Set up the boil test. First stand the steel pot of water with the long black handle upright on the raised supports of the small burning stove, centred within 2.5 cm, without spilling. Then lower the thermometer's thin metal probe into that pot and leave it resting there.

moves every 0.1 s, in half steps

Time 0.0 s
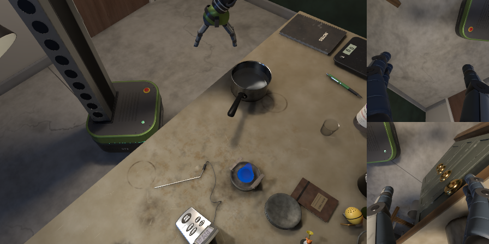C557 R517663448500600500600500499126t500425646i512574647m488574647e453577449 L518663559500600500400500501126t500575645i512426647m488426647e455577560

R496498500 L496498500
Rt500498499i500503499m500503499
Rt500490495i500510495m500510495
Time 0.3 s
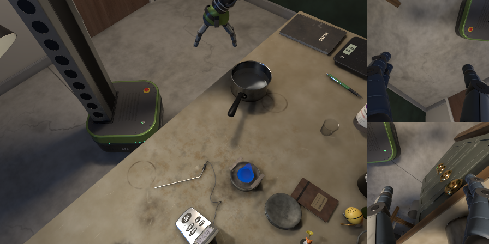C557 R517663448500600500600500499126t500425645i512574647m488574647e453577449 L518663559500600500400500501126t500575645i512426647m488426647e455577560

Rt500480488i500520489m500520489
Rt500476484i500524485m500524485
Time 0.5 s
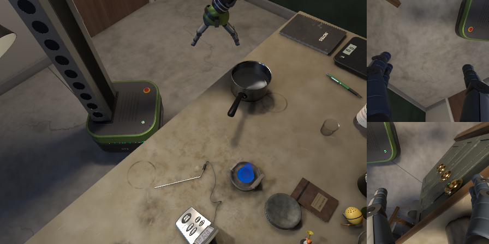C557 R517663448500600500600500499126t500411638i512588640m488588640e453577449 L518663559500600500400500501126t500575645i512426647m488426647e455577560

Rt500482486i500519486m500519486
hold
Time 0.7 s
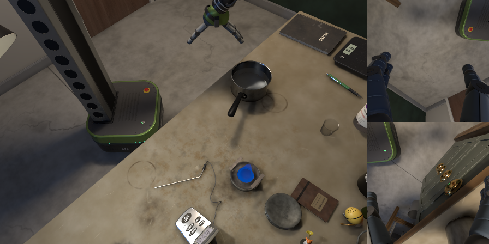C557 R517663448500600500600500499126t500399629i512599631m488599631e453577449 L518663559500600500400500501126t500575645i512426647m488426647e455577560

hold
hold
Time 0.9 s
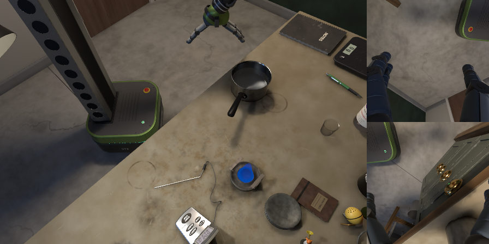C557 R517663448500600500600500499126t500399628i512601629m488601629e453577449 L518663559500600500400500501126t500575645i512426647m488426647e455577560

R498496499t500501500i500499501m500499501
R501496498500508496500t500510507i500490506m500490506
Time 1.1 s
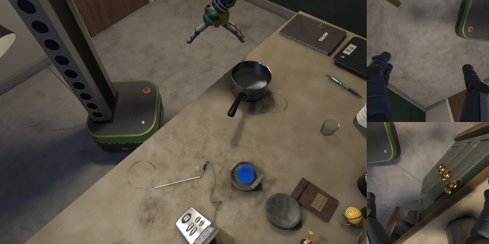C557 R517663448500600500600500499126t500401630i512601630m488601630e453577449 L518663559500600500400500501126t500575645i512426647m488426647e455577560

R504496495498516489500t500513509i500487508m500487508
R505494493498530478500t500512509i500488508m500488508
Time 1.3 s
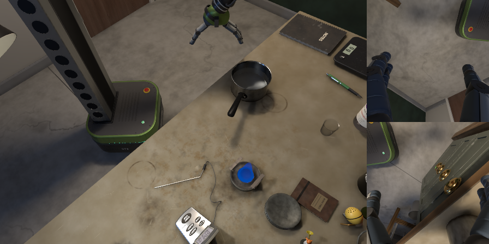C557 R518663448503600499600497493126t500409635i512591636m488591636e452578449 L519663559500600500400500501126t500575645i512426647m488426647e455577560

R506488490496540471500t500502501i500498501m500498501
R508484490497552463500t500509505i500492504m500492504
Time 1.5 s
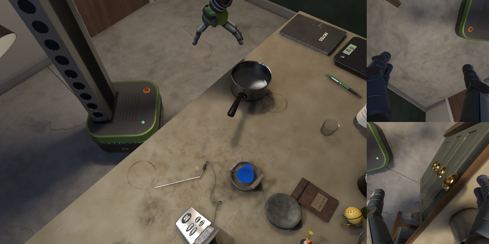C557 R519662447509600498598490485126t500412638i512589637m488589637e446583448 L519663559500600500400500501126t500575645i512426647m488426647e455577560

R509482488496558460500t500504502i500497502m500497502
R511484487498562456500t500511505i500492504m500492504
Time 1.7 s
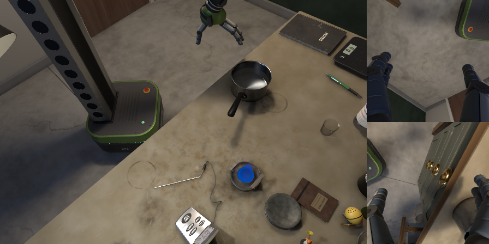C557 R520661446520598495593479469126t500416640i512586639m488586639e439588448 L518663559500600500400500501126t500575645i512426647m488426647e455577560

R511484487498562456500t500517507i500488506m500488506
R511482487498562456500t500498499i500501500m500501500
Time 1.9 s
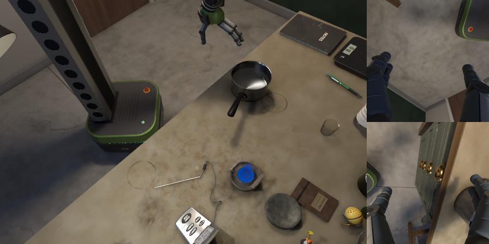C557 R521660445531595489583468454126t500424643i512581641m488581641e432592448 L518663559500600500400500501126t500575645i512426647m488426647e455577560

R509482488498562456500t500494498i500501501m500501501
R507480488499562454500t500489495i500505498m500505498
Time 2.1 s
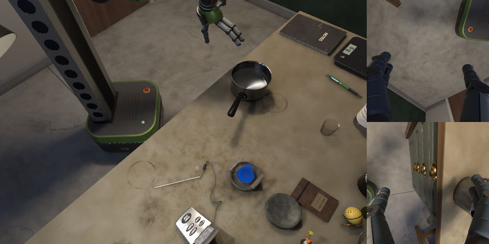C557 R523658444542589480564456437126t500419641i512583642m488583642e426595448 L518663559500600500400500501126t500575645i512426647m488426647e455577560

R507480488499562452500
R505478487501562453500
